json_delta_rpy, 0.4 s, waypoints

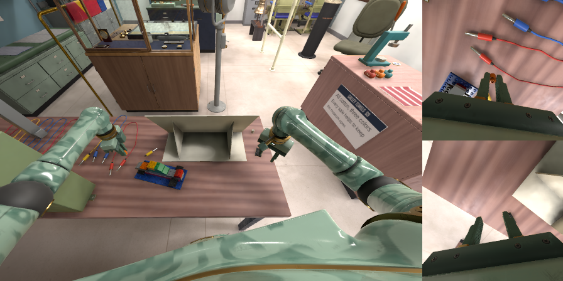R 382 -322 101, 0 1 -100, 81 59 0, 44. L 573 299 63, 0 0 -100, 100 -3 0, 14. Base. Camera 123 -17 615, 60 -14 -79, -23 -97 0

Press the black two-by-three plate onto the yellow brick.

{"right": {"position": {"x": 75.4, "y": -27.3, "z": -53.6}, "rotation": {"roll": 0.1, "pitch": -0.6, "yaw": 18.1}}, "left": {"position": {"x": 0.1, "y": -0.1, "z": -0.5}, "rotation": {"roll": 0.0, "pitch": 0.1, "yaw": 0.0}, "grip": 0.00}, "base": {"forward": 0.2, "left": -0.1, "turn_left": 0.0}}
